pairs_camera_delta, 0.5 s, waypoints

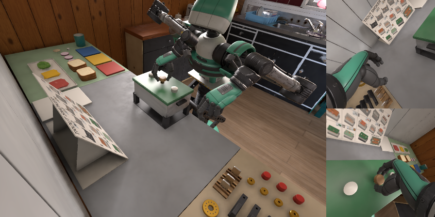R -4 -150 851, -7 75 65, -100 -4 -6, 32, tips 15 21 124, 24 68 125, 6 68 125, -10 43 56, -22 42 51. L 167 22 619, -7 76 65, 94 -17 30, 45, tips 15 -17 124, 24 -77 125, 6 -76 126, -10 -40 66, -21 -39 60. Base. Camera 638, 7 -76 -65

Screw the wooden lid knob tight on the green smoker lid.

R: position x=+0 y=-1 z=+0 rotation rx=+4.3 ry=-47.3 rz=-41.3 grip=+10 thumb thumb_x=+0 thumb_y=-3 thumb_z=+0 index index_x=+0 index_y=+7 index_z=+0 middle middle_x=+0 middle_y=+7 middle_z=+0 ring ring_x=+0 ring_y=-2 ring_z=+8 little little_x=+1 little_y=-2 little_z=+6 | L: position x=+0 y=+0 z=+0 rotation rx=-0.1 ry=-0.1 rz=+0.2 grip=-1 thumb thumb_x=+0 thumb_y=+0 thumb_z=+0 index index_x=+0 index_y=-1 index_z=+0 middle middle_x=+0 middle_y=+0 middle_z=+0 ring ring_x=+0 ring_y=+0 ring_z=-1 little little_x=+0 little_y=+0 little_z=+0 | base forward=+0 left=+0 turn_left=+0.0
